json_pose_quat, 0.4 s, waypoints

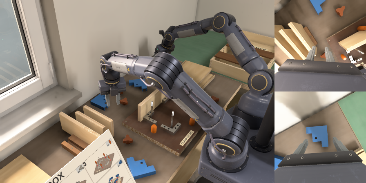R 698 -366 65, 37 -17 -91, -40 -92 0, 87. L 573 230 152, 6 -5 -100, -59 -81 0, 33. Base. Camera -67 907 908, 48 -64 -60, -80 -60 1
{"right": {"position": [0.698, -0.366, 0.065], "rotation": [0.045, 0.957, -0.199, 0.204], "gripper": 0.087}, "left": {"position": [0.573, 0.230, 0.152], "rotation": [0.014, 0.950, -0.310, 0.038], "gripper": 0.033}, "base": [0.000, 0.000, 0.000]}

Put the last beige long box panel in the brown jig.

{"right": {"position": [0.699, -0.366, 0.065]}, "left": {"position": [0.611, 0.350, 0.141], "rotation": [0.003, 0.997, -0.071, 0.007]}}
